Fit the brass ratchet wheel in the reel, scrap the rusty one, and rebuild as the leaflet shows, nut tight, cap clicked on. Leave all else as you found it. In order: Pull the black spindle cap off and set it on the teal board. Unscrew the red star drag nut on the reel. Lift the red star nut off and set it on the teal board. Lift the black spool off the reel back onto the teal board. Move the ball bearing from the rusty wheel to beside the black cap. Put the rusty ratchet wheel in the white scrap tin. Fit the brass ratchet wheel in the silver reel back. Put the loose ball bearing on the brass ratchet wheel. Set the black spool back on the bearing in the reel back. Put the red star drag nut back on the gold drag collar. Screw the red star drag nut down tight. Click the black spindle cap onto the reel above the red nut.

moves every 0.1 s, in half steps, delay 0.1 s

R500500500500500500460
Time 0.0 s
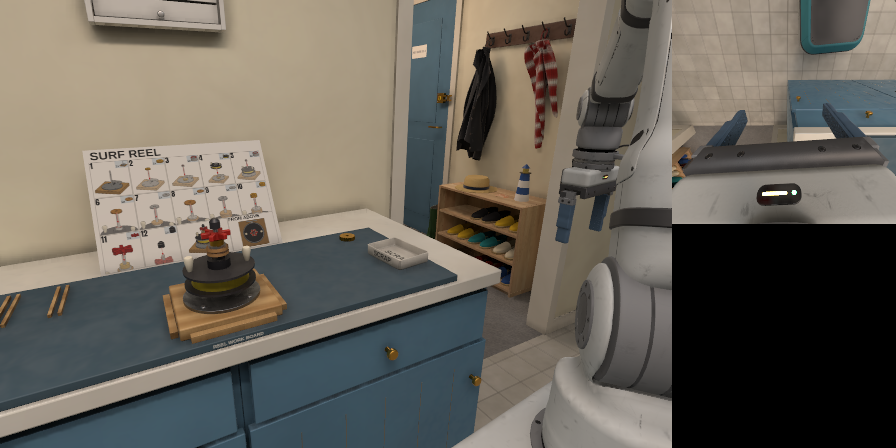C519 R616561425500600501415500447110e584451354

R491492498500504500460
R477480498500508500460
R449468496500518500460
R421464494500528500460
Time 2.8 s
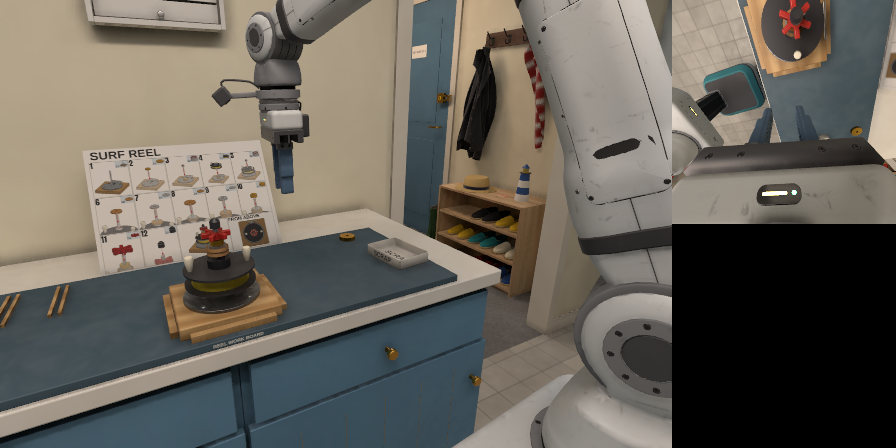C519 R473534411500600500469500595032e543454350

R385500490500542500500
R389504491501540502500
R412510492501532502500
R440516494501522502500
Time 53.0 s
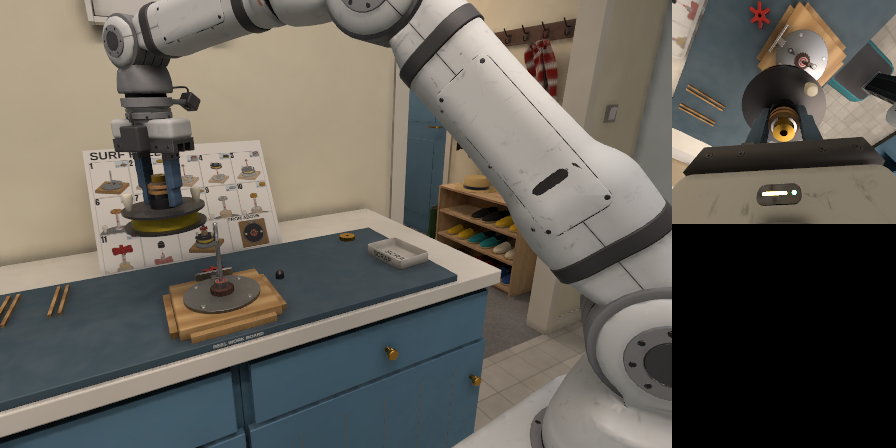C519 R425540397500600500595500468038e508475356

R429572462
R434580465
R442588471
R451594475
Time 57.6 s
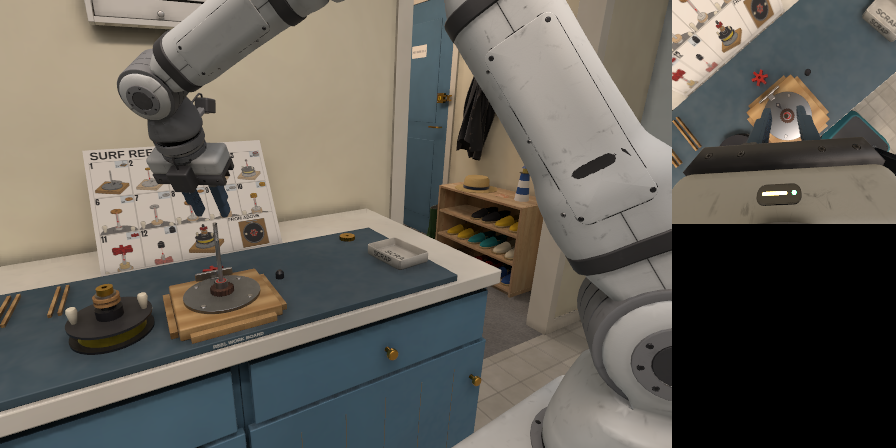C519 R446547409507587549599500485035e522461346

R502602499
R502578499
R502550499
R500522500
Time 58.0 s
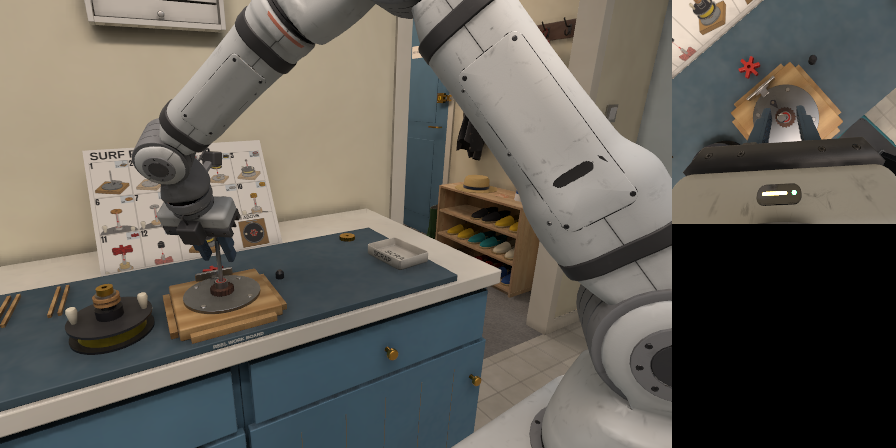C519 R446566409507587549599500484035e515467349

hold
R500500500
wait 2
R499508498
R499522498
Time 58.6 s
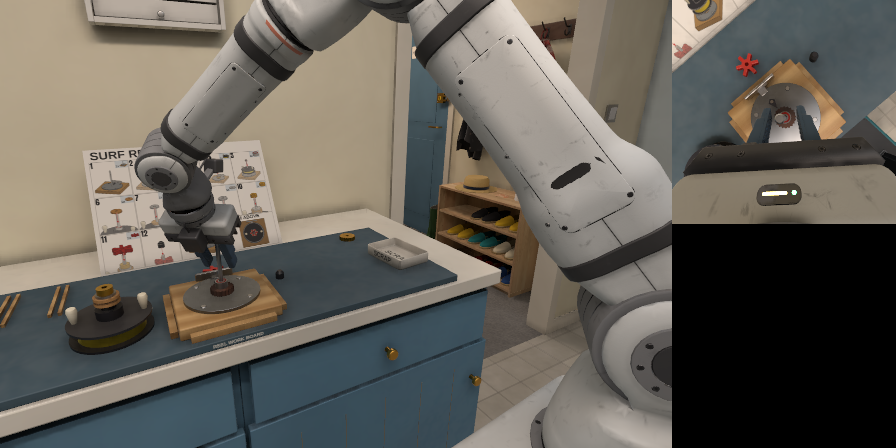C519 R446568409507587549599501485035e514467349

R499536498
R500540500
R499534498
R500520500
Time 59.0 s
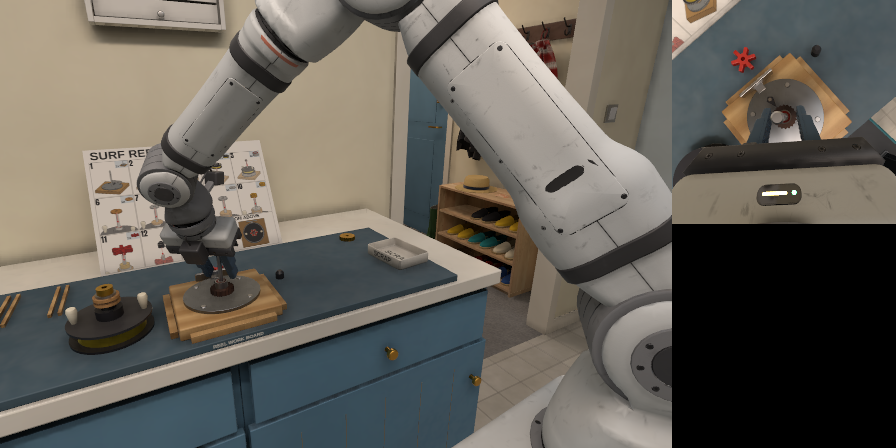C519 R446575409507587549599501484035e512470350

R500510500
hold
hold
R500498500500498500465
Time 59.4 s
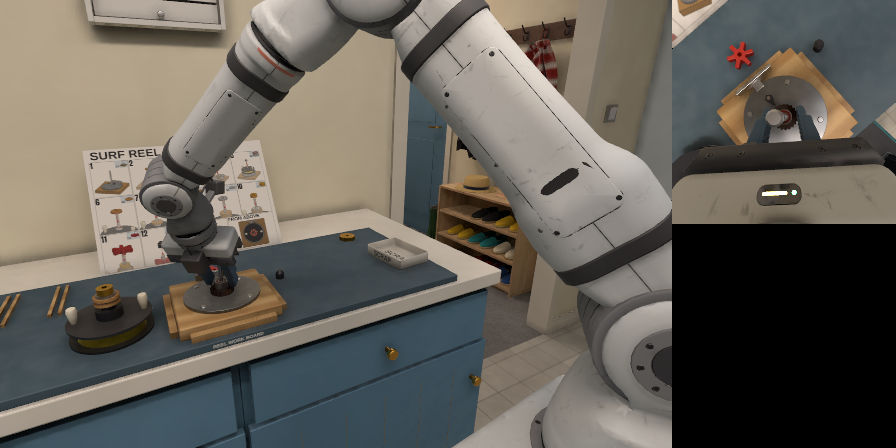C519 R446577409507587549599500485035e511470350

hold
hold
hold
hold
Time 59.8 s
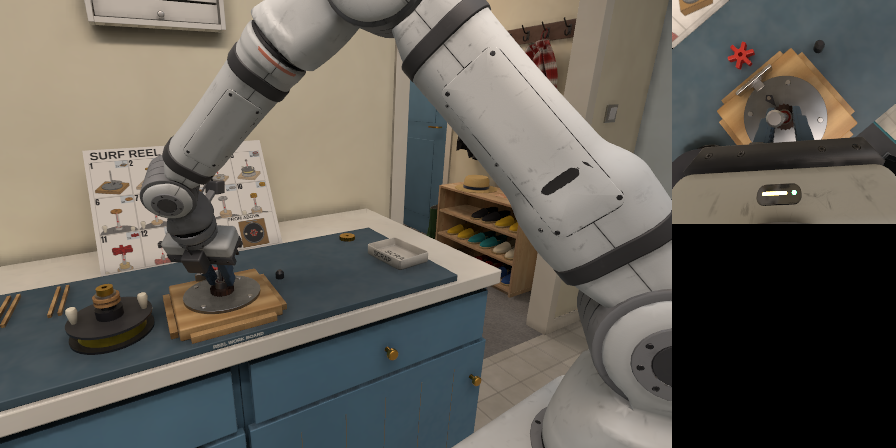C519 R446576409507587549599500485021e511470350

hold
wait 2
R501484498
R501464498
R500434500
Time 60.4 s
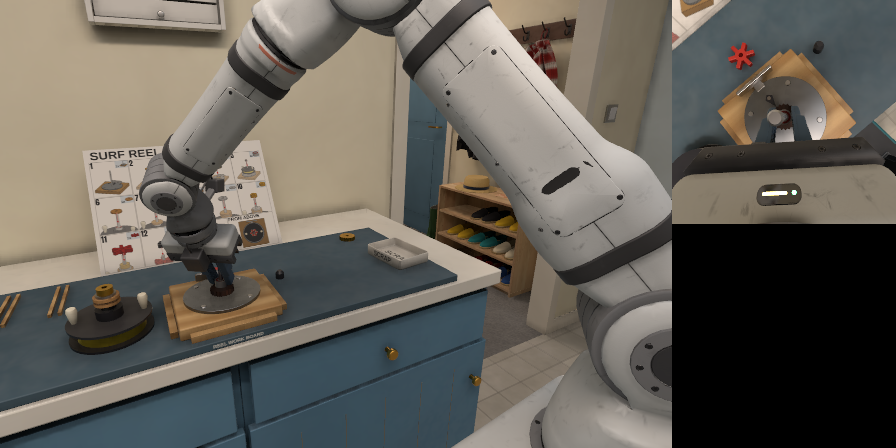C519 R446573409507587549599501485020e512469350

R500412500
R500396500
R500394500
R500400500
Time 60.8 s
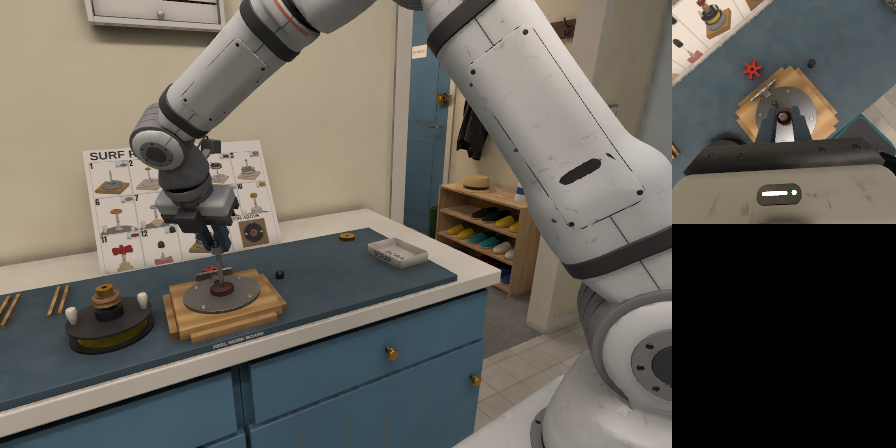C519 R446554409507587549599501486020e520463347

R502414501500502500500
R512440507
R525468514
R544504523
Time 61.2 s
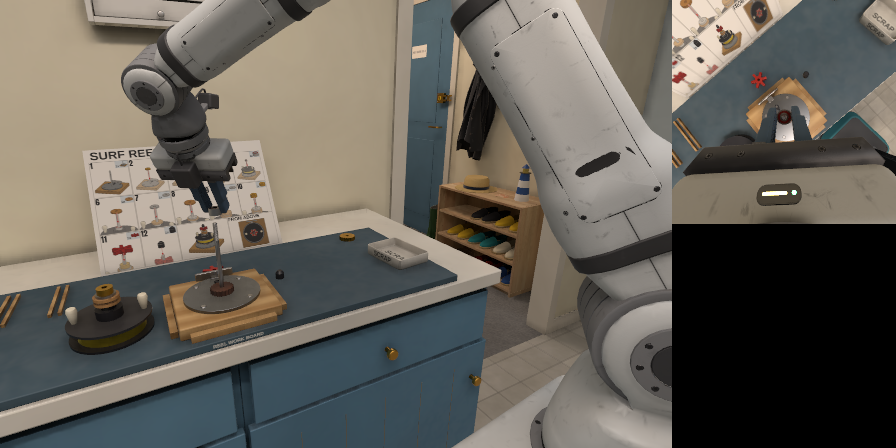C519 R449541410507587549599501485020e525460345

R561532530
R571554536
R571566536
R568574534
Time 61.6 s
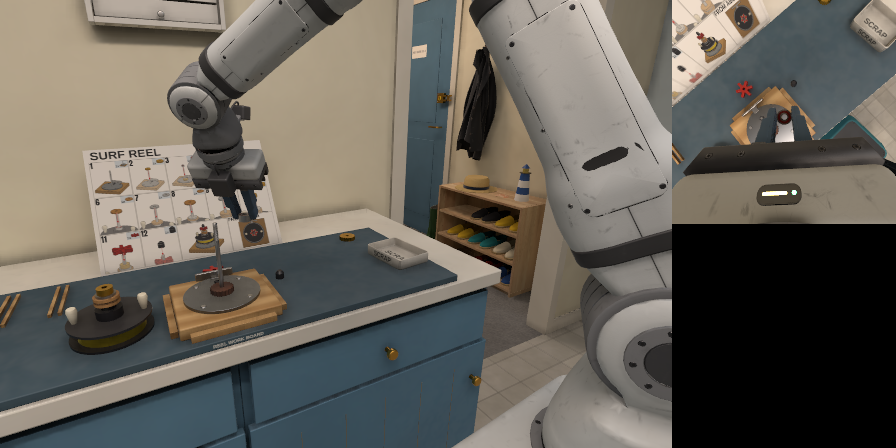C519 R462550417507587549599501485020e530458347

R565580531
R558586529
R551590525
R539592520
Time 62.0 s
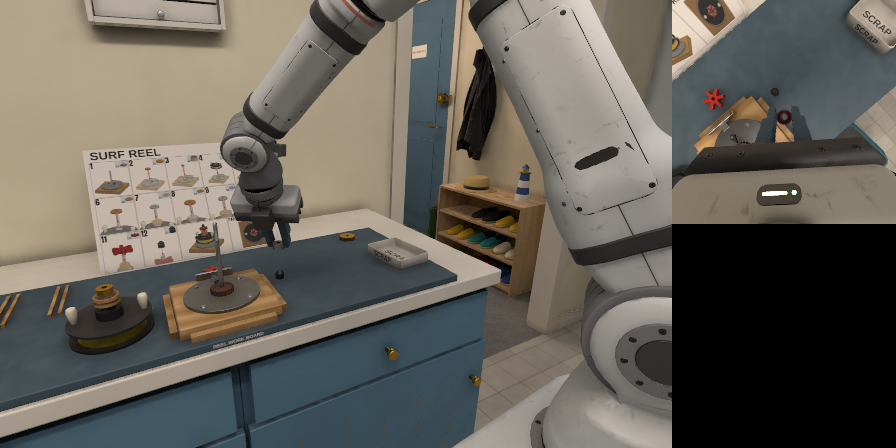C519 R474568423507587549599501485020e530459353

R529592513
R517576508
R507558502
R500534500
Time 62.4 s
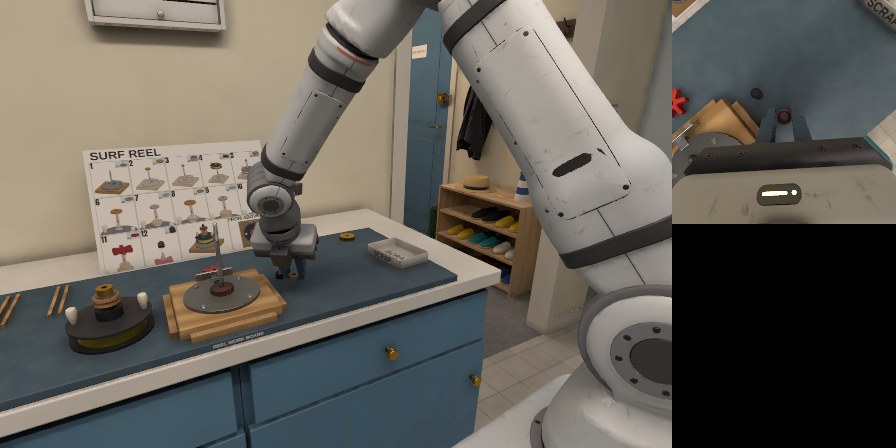C519 R478582425507587549599501485020e526463358

R499518498
R499506498
hold
hold
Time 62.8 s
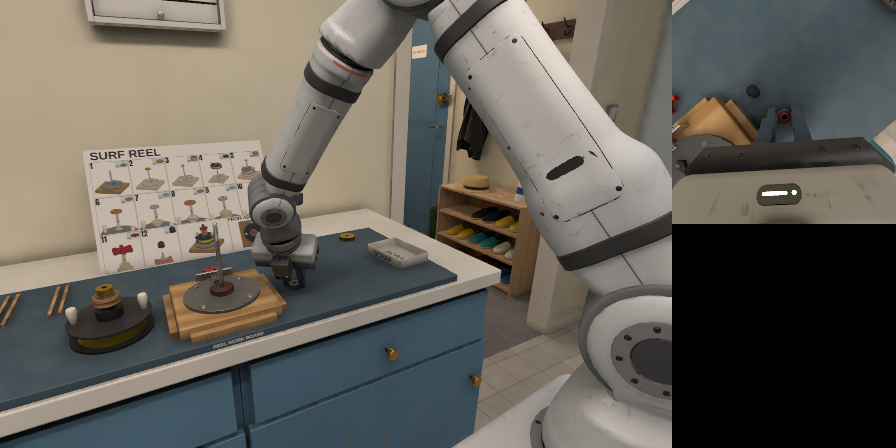C519 R478586425507587550599501485020e523465360

R500500500
hold
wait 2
R500500500500500500514
hold
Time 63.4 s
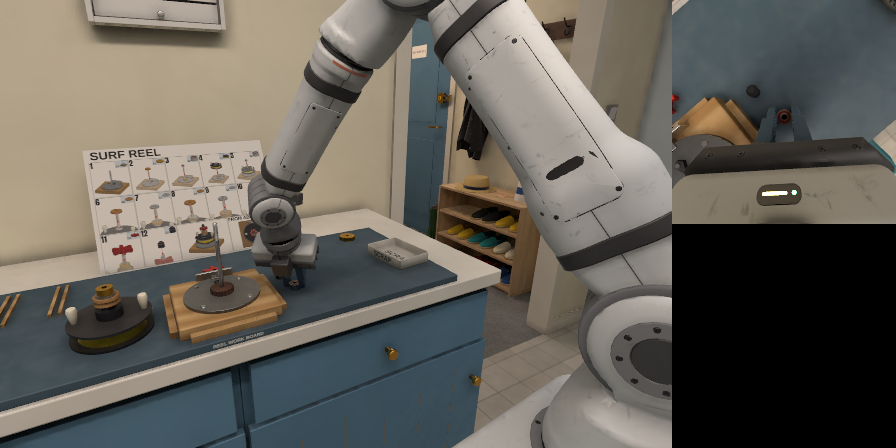C519 R478586425507587549599501485020e523465360

hold
hold
hold
hold
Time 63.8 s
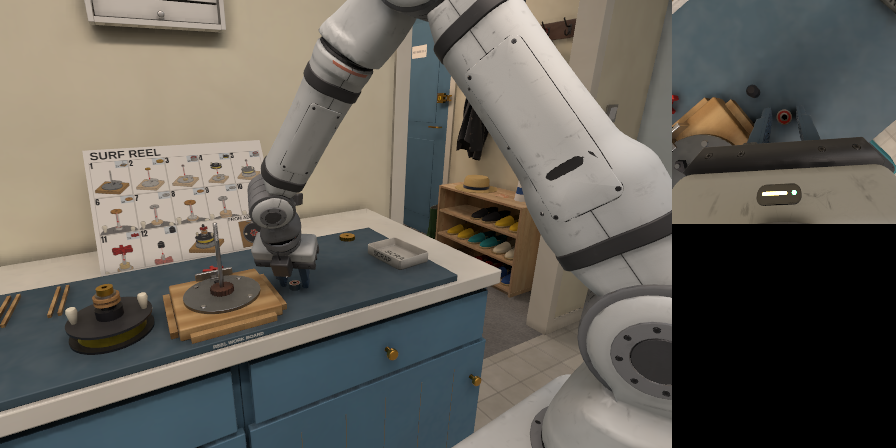C519 R478586425507587549599501485034e523466360

R500498500
R500486500
R499466498
R490438495
R480416489500500500518
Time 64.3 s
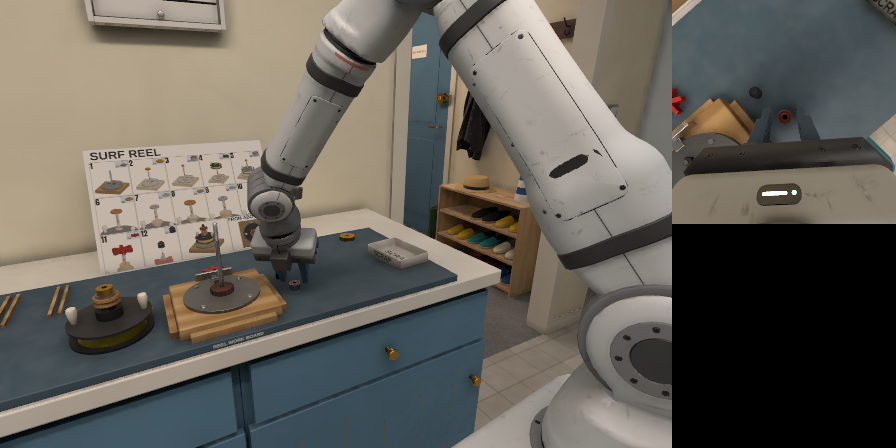C519 R477582425507587549599501485034e525464359

R466402485
R458400479
R451402475
R446404472
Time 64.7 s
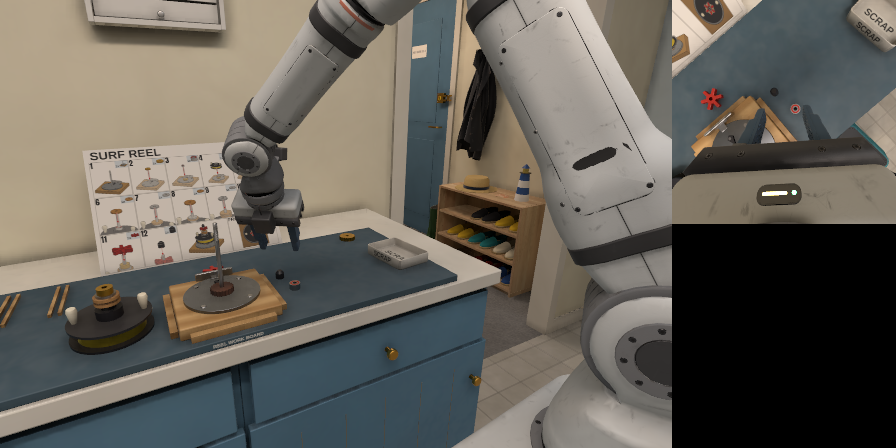C519 R469560421507587549599501485052e531458350

R439410470
R434418467
R432440468
R435468469
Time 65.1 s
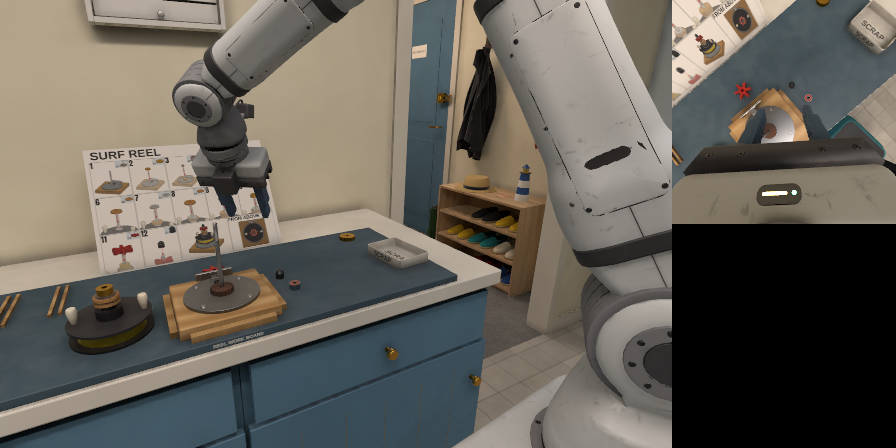C519 R456543414507587549599501485052e529458346

R447514474
R458556479
R475590486
R485604492
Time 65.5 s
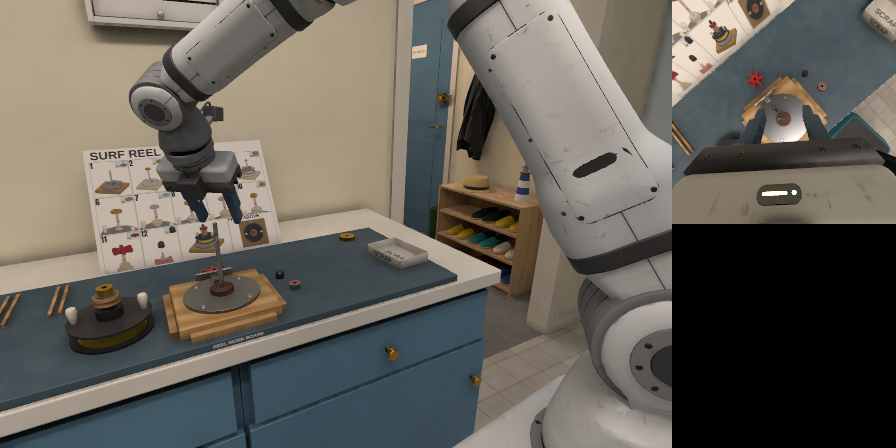C519 R448549410507587549599500485052e523461346

R493610496
R497608497
R500590500
R500568500
